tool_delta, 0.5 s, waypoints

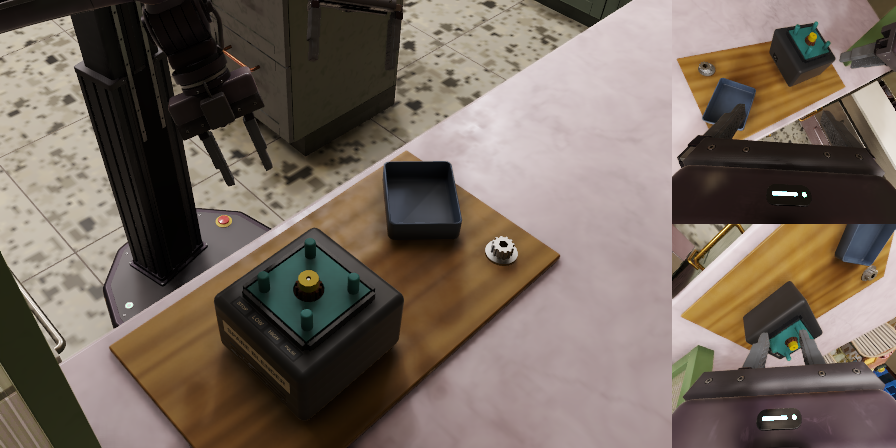R -112 663 703, 36 88 -31, 92 -27 29, 43. L 32 630 908, -5 70 -71, -96 -24 -17, 110. Base. Camera 904, 1 74 67, 100 -1 0

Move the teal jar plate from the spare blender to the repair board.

R499499501499499619500 L501507535533495476500 B500500500
